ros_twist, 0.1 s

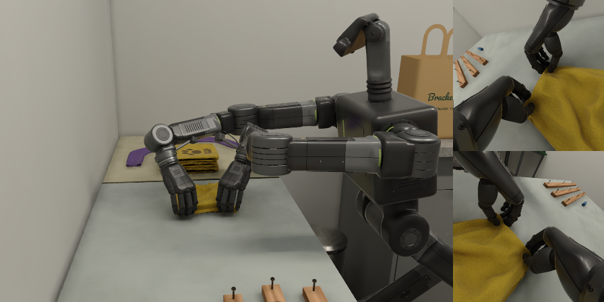R 570 -54 17, -10 -9 -99, -45 89 -4, 0, tips 18 45 121, 21 61 125, 4 58 125, -13 54 121, -28 56 109. L 461 -64 18, 13 -8 -99, -52 -86 0, 3, tips 17 -43 121, 21 -62 126, 4 -61 125, -13 -56 122, -28 -57 110. Base. Camera 607 1147 587, -12 -94 -31, -99 12 1

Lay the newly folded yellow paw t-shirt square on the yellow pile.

right_twist: {linear: {x: 0.000, y: 0.000, z: 0.000}, angular: {x: 0.00, y: 0.00, z: 0.00}}
right_gripper: {position: 0.000}
right_thumb: {thumb_x: 0.000, thumb_y: 0.000, thumb_z: 0.000}
right_index: {index_x: 0.000, index_y: 0.000, index_z: 0.000}
right_middle: {middle_x: 0.003, middle_y: -0.012, middle_z: -0.004}
right_ring: {ring_x: 0.000, ring_y: 0.000, ring_z: 0.000}
right_little: {little_x: 0.000, little_y: 0.000, little_z: 0.000}
left_twist: {linear: {x: 0.000, y: 0.000, z: 0.000}, angular: {x: 0.00, y: 0.00, z: 0.00}}
left_gripper: {position: 0.000}
left_thumb: {thumb_x: -0.002, thumb_y: -0.011, thumb_z: 0.000}
left_index: {index_x: 0.008, index_y: 0.018, index_z: -0.007}
left_middle: {middle_x: 0.000, middle_y: 0.000, middle_z: 0.000}
left_ring: {ring_x: 0.000, ring_y: 0.000, ring_z: 0.000}
left_little: {little_x: 0.000, little_y: 0.000, little_z: 0.000}
cmd_vel: {linear: {x: 0.000, y: 0.000}, angular: {z: 0.00}}
